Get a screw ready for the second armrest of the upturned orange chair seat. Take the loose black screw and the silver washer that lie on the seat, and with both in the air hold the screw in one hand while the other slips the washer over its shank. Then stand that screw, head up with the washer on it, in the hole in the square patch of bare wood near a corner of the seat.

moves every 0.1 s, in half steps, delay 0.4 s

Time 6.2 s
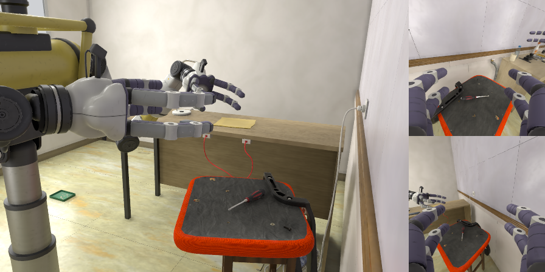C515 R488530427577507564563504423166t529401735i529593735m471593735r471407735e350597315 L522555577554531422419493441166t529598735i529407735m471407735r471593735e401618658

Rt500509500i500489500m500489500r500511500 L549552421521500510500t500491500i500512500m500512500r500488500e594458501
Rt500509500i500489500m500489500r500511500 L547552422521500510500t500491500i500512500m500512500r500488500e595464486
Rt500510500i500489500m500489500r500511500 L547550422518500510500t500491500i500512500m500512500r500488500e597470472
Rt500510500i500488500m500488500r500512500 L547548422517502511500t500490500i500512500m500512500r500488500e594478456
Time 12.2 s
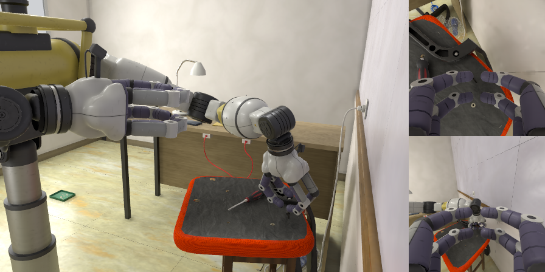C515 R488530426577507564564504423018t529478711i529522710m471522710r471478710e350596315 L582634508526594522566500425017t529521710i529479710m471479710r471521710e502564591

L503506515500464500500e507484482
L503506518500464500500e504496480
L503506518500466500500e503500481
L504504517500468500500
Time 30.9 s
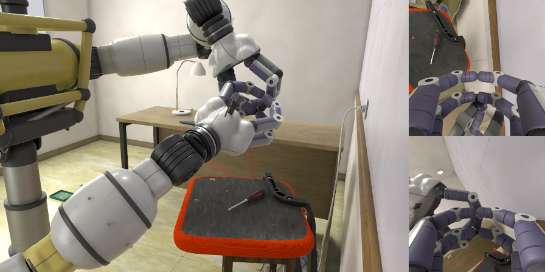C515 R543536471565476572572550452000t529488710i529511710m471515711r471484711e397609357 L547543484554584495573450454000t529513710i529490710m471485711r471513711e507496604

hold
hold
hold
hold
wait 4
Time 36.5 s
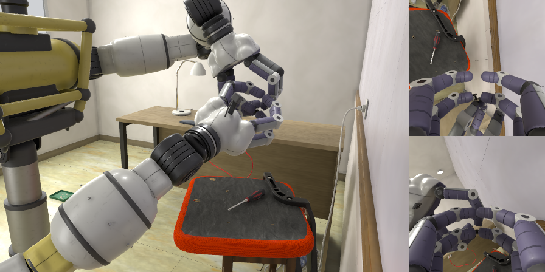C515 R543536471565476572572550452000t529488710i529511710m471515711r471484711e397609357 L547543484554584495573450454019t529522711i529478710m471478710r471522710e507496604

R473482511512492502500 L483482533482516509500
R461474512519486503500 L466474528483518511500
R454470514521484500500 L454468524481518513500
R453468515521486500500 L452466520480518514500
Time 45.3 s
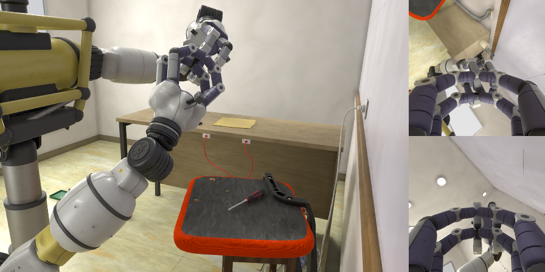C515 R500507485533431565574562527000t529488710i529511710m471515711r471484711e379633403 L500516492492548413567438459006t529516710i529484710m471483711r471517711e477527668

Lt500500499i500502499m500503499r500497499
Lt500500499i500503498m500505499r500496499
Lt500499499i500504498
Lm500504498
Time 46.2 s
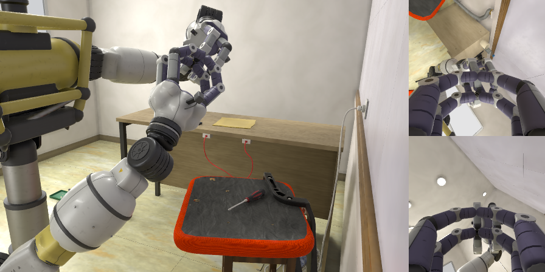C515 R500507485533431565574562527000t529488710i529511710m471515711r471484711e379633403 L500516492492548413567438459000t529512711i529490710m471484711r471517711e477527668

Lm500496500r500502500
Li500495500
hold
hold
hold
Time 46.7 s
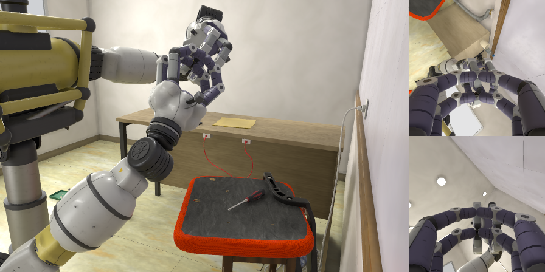C515 R500507485533431565574562527000t529488710i529511710m471515711r471484711e379633403 L500516492492548413567438459005t529517710i529486710m471483710r471518710e477527668

L498500496
L498502493
hold
hold
hold
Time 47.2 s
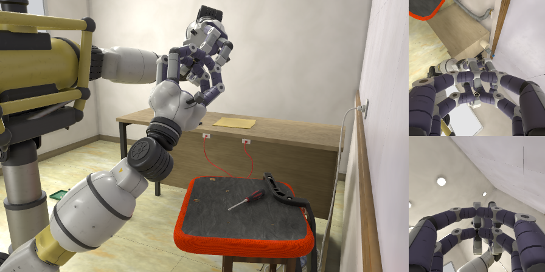C515 R500507485533431565574562527000t529488710i529511710m471515711r471484711e379633403 L500516492492548413567438459013t529519710i529481710m471480711r471519710e477527668

hold
Lt500494500i500505500m500505500r500495500
hold
Lm500505500
Lt500496500i500505500m500500499r500501500
Lt500497500i500505500m500500499
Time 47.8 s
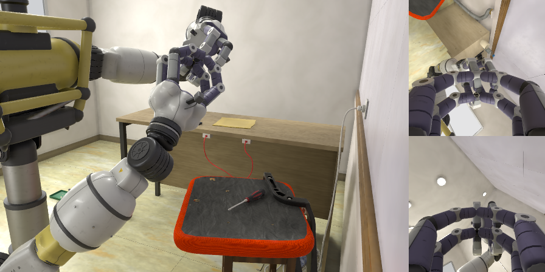C515 R500507485533431565574562527000t529488710i529511710m471515711r471484711e379633403 L499516492492548413567438459013t529519710i529481710m471480711r471519710e478527667

Lt500497500i500505500
Lt500501499i500501499m500502499r500498499
Lt500500499i500501498m500503499r500496499
Lt500500499
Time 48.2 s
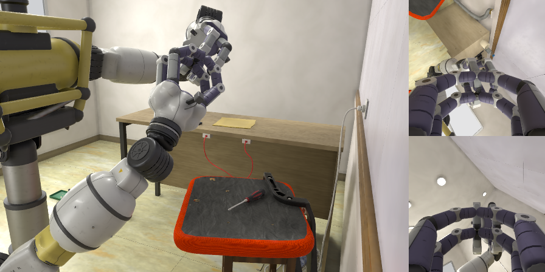C515 R500507485533431565574562527000t529488710i529511710m471515711r471484711e379633403 L499516492492548413567438459002t529513710i529486710m471483711r471517711e478527667

Lt500498499i500503498m500505498r500494498
hold
hold
Lt500499500i500501500m500502500r500498500
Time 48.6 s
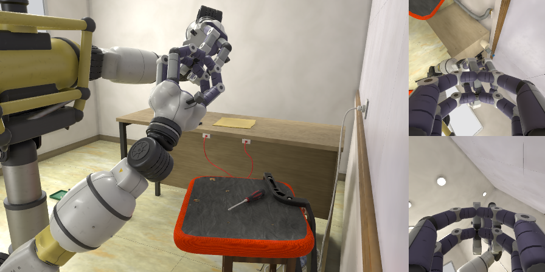C515 R500507485533431565574562527000t529488710i529511710m471515711r471484711e379633403 L499516492492548413567438459000t529512710i529489710m471484710r471517710e478527667

hold
hold
Lm500502499r500498499
hold
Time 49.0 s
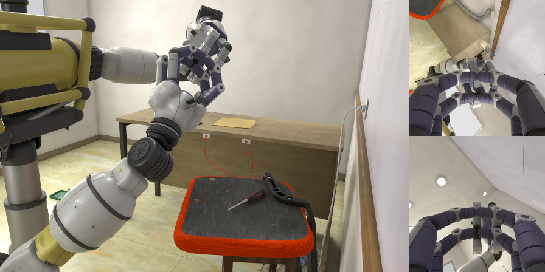C515 R500507485533431565574562527000t529488710i529511710m471515711r471484711e379633403 L499516492492548413567438459000t529512710i529489709m471485710r471515710e478527667

hold
hold
hold
hold
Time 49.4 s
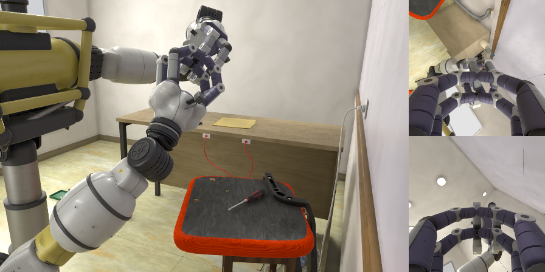C515 R500507485533431565574562527000t529488710i529511710m471515711r471484711e379633403 L499516492492548413567438459000t529512710i529489710m471485710r471515710e478527667

hold
hold
hold
hold
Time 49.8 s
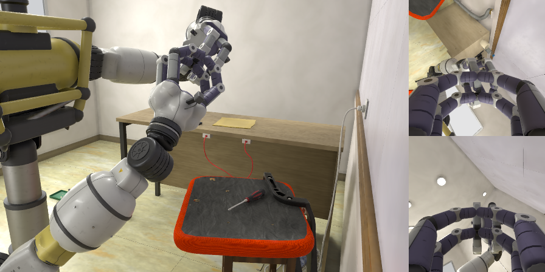C515 R500507485533431565574562527000t529488710i529511710m471515711r471484711e379633403 L499516492492548413567438459000t529512710i529489710m471485710r471515710e478527667

hold
hold
hold
hold
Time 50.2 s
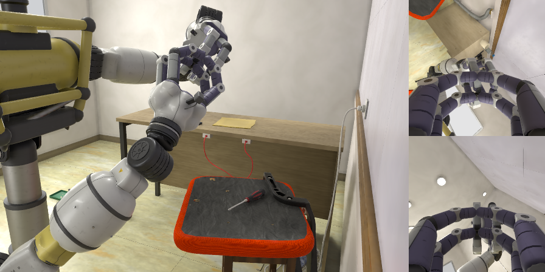C515 R500507485533431565574562527000t529488710i529511710m471515711r471484711e379633403 L499516492492548413567438459000t529512710i529489710m471485710r471515710e478527667

hold
hold
hold
hold
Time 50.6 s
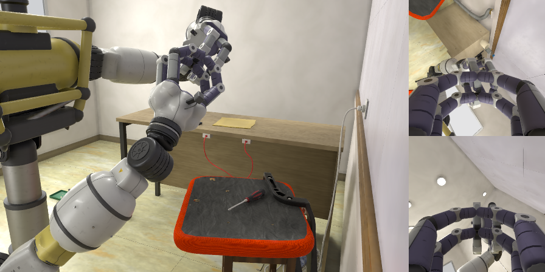C515 R500507485533431565574562527000t529488710i529511710m471515711r471484711e379633403 L499516492492548413567438459000t529512710i529489710m471485710r471515710e478527667

hold
hold
hold
hold
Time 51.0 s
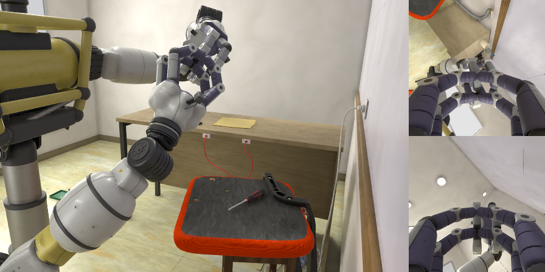C515 R500507485533431565574562527000t529488710i529511710m471515711r471484711e379633403 L499516492492548413567438459000t529512710i529489710m471485710r471515710e478527667

hold
hold
hold
hold
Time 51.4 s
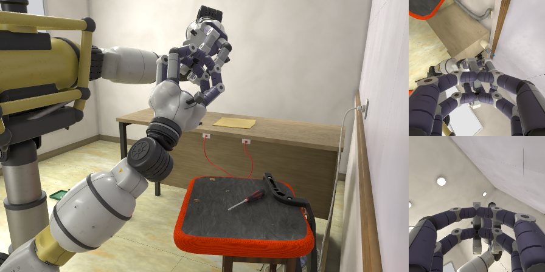C515 R500507485533431565574562527000t529488710i529511710m471515711r471484711e379633403 L499516492492548413567438459000t529512710i529489710m471485710r471515710e478527667

hold
hold
hold
hold
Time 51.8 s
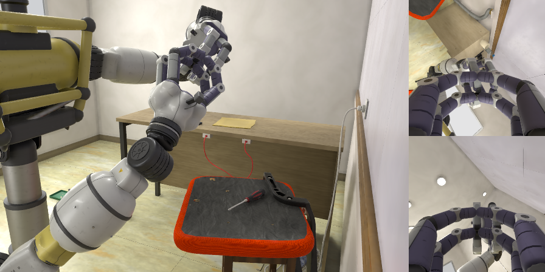C515 R500507485533431565574562527000t529488710i529511710m471515711r471484711e379633403 L499516492492548413567438459000t529512710i529489710m471485710r471515710e478527667

hold
hold
hold
hold
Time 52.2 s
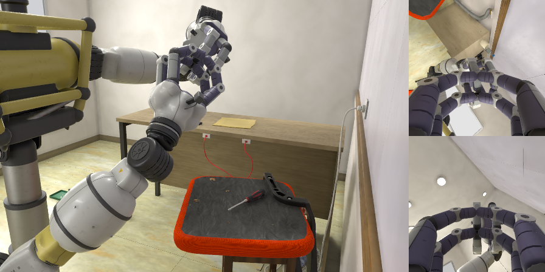C515 R500507485533431565574562527000t529488710i529511710m471515711r471484711e379633403 L499516492492548413567438459000t529512710i529489710m471485710r471515710e478527667

hold
hold
hold
hold
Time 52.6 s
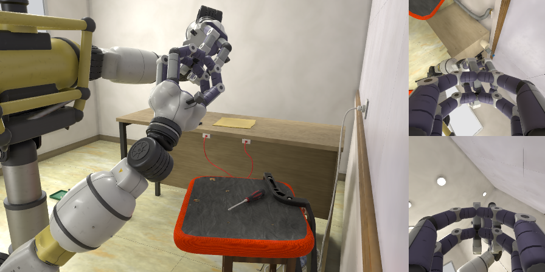C515 R500507485533431565574562527000t529488710i529511710m471515711r471484711e379633403 L499516492492548413567438459000t529512710i529489710m471485710r471515710e478527667

hold
hold
Rt500500499i500499499m500496498r500504498
Rt500496500i500504500m500500499r500500499
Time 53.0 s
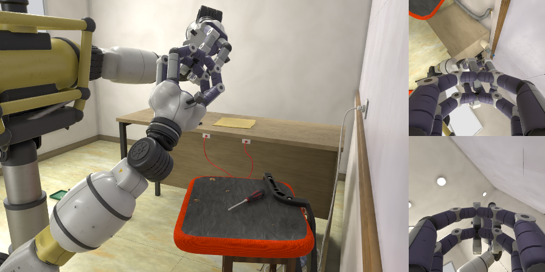C515 R500507485533431565574562527000t529488710i529511710m471515711r471484711e379633403 L499516492492548413567438459000t529512710i529489710m471485710r471515710e478527667

Rt500492501i500509500m500505499r500496499
Rt500491501i500511500m500507499r500494499
Rm500507500r500494500
Ri500505501 L500500500
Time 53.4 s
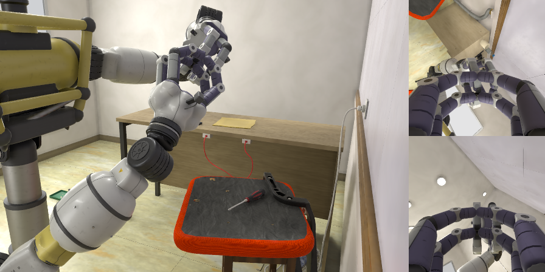C515 R500507485533431565574562527000t529487710i529511710m471515711r471484711e379633403 L499516492492548413567438459000t529512710i529489710m471485710r471515710e478527667

hold
hold
hold
hold
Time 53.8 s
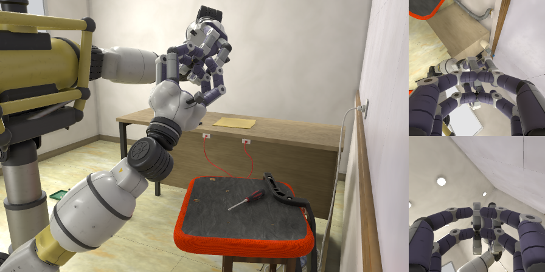C515 R500507485533431565574562527017t529478711i529520710m471521710r471479710e379633403 L499516492492548413567438459000t529512710i529489710m471485710r471515710e478527667

Rm500499500 L500498506
R500502497 L501492514
R499506492 L502486528
R499510483 L506480549500502500500
R498512477 L510494563505508497500
R497514476 L513530568511516491500
R498516472 L517562564514522486500
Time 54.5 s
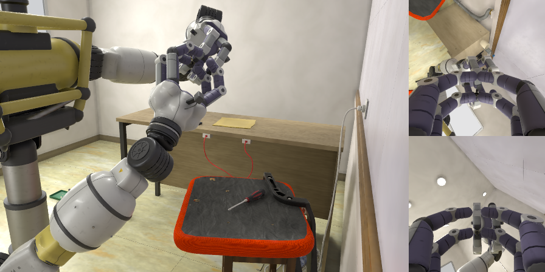C515 R500507485533431565574562527019t529477711i529522711m471522710r471478710e379633403 L500516493492548413567438459000t529512710i529489710m471485710r471515710e477526668

R499518470 L517578561517526486500e489506509
R498516472 L516580558520526486500
R498514475 L515580554520526486500
R498508480 L515580554521526484500
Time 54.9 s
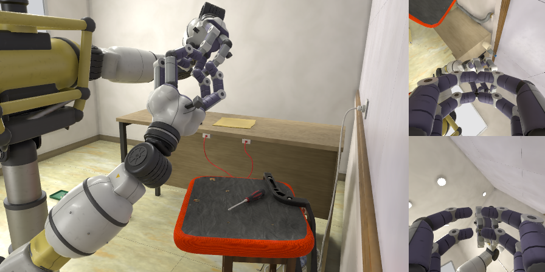C515 R499510480534432565574562527019t529477711i529522711m471522710r471478710e377634401 L501516506489552415562437454000t529512710i529489710m471485710r471515710e470526675

R499506489 L516580555520524483500
R500504494 L513582556520524483500
L513582556521526484500
L516582555523526482500
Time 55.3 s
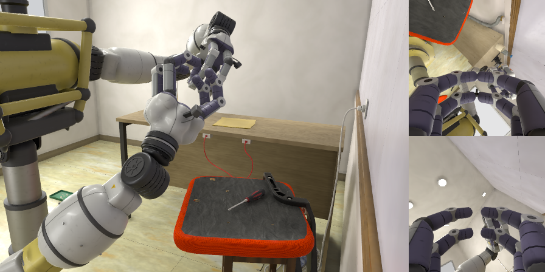C515 R499513474534432565574562527019t529477711i529522711m471522710r471478710e374635398 L504534519480563425544437436000t529512710i529489710m471485710r471515710e468528677

L515584554523526482500
L512582557523524482500
L513582556520524483500e497500503
L513582556520524483500
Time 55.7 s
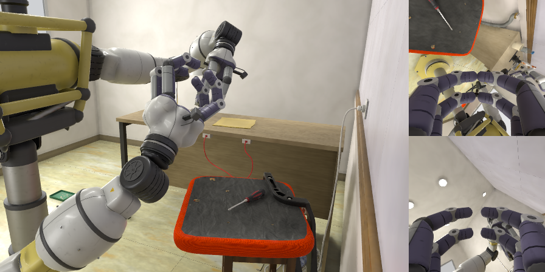C515 R498514472533431565574562527019t529477711i529522711m471522710r471478710e373636398 L507552532476574437522441422000t529512710i529489710m471485710r471515710e467530678

L513580556521524481500
L513578556521524481500
L510582556520524483500
L512582554520524483500
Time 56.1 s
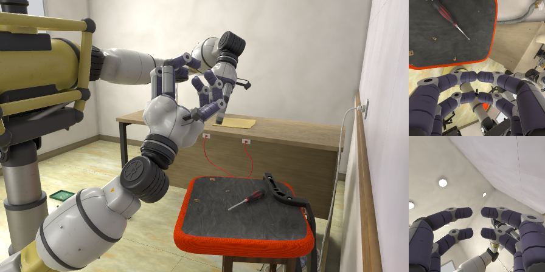C515 R498514472533431565574562527019t529477711i529522711m471522710r471478710e373636398 L510570545476585452499451413000t529512710i529489710m471485710r471515710e466531679

L512582554521524481500
L510580553520524483500
L510580556520526483500
L510580556518524481500
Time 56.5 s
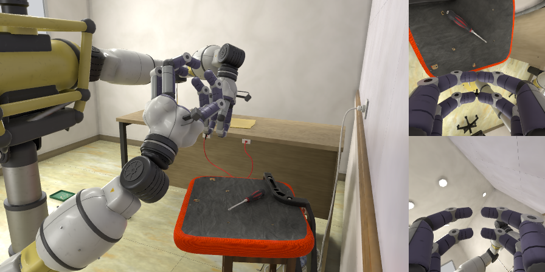C515 R498514472533431565574562527019t529477711i529522711m471522710r471478710e373636398 L513588558480593468477464410000t529512710i529489710m471485710r471515710e464533680

L510582556518524481500
L509582552517522483500e481502513
L508586543516518484500e485500511
L504580529510512488500e489506507
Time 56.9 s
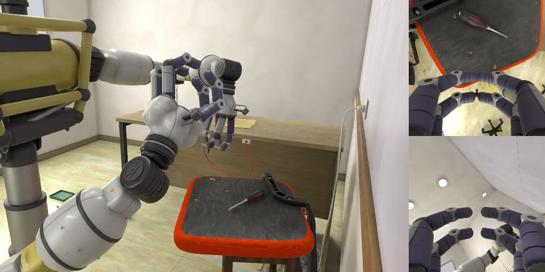C515 R498514472533431565574562527019t529477711i529522711m471522710r471478710e373636398 L516607571487598484456480413000t529512710i529489710m471485710r471515710e461535682

L501572514e493516502
L502554504501502496500
L500536500
L498520499
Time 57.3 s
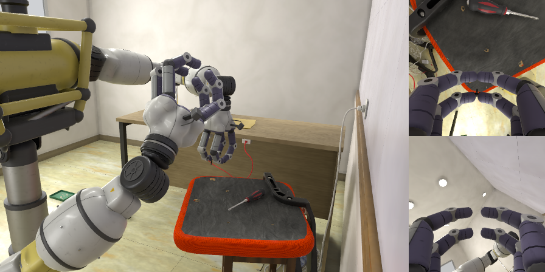C515 R498514472533431565574561527019t529477711i529522711m471522710r471478710e373636398 L519625583497600498440496420000t529512710i529489710m471485710r471515710e457536684

hold
hold
hold
hold
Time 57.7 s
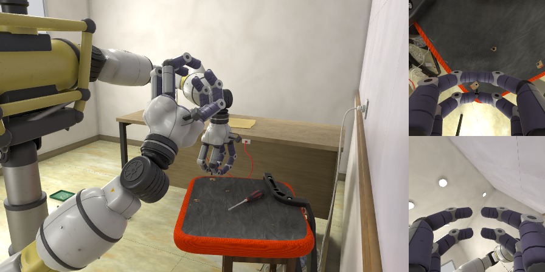C515 R498514472533431565574562527019t529477711i529522711m471522710r471478710e373636398 L519638585499600500438500422000t529512710i529489710m471485710r471515710e457539684

hold
L500502500
L501504498
L503506500
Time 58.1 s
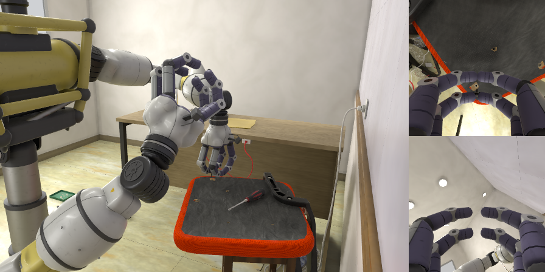C515 R498514472533431565574562527019t529477711i529522711m471522710r471478710e373636398 L519639585500600500438500422000t529512710i529489710m471485710r471515710e456539684

L503508500
L503508500
L504508498
L503508500
L500508500
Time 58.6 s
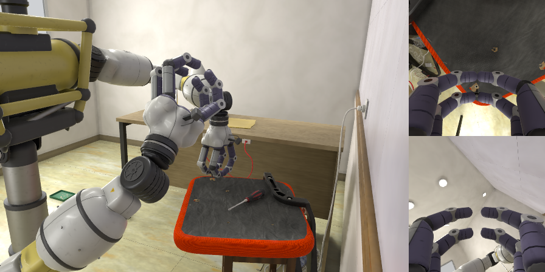C515 R498514472533431565574562527019t529477711i529522711m471522710r471478710e373636398 L519640585500600500438500422000t529512710i529489710m471485710r471515710e457540684

L500508500
L499508502
L497506503
L497506503
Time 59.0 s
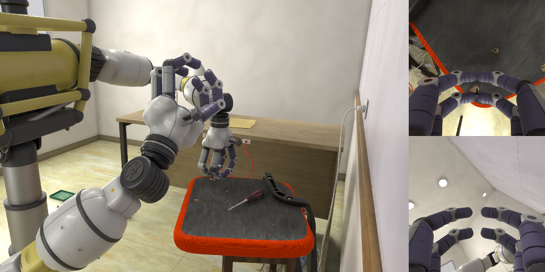C515 R498514472533431565574562527019t529477711i529522711m471522710r471478710e373636398 L520642585500600500438500422000t529512710i529489710m471485710r471515710e457541684

L499506502
L499508502
L499508502
L500500500
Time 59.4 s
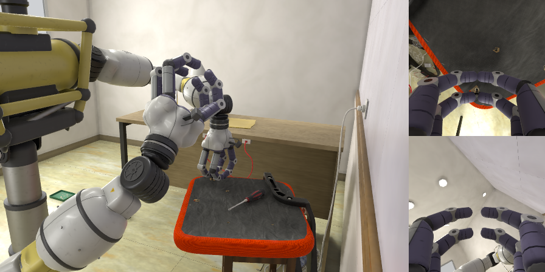C515 R498514472533431565574562527019t529477711i529522711m471522710r471478710e373636398 L519643585500600500438500422000t529512710i529489710m471485710r471515710e457541684

L501498498
hold
hold
hold
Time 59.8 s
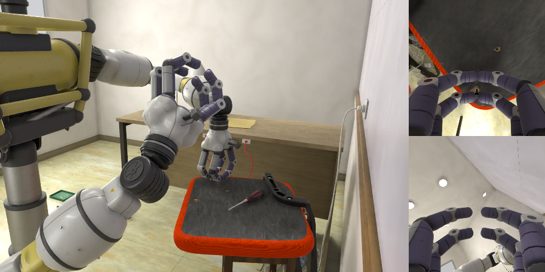C515 R498514472533431565574561527019t529477711i529522711m471522710r471478710e373636398 L519644586500600500438500422000t529512710i529489710m471485710r471515710e457541684

hold
hold
Lt500502500i500498500m500500499r500501500
Lt500507500i500493500m500496500r500504500
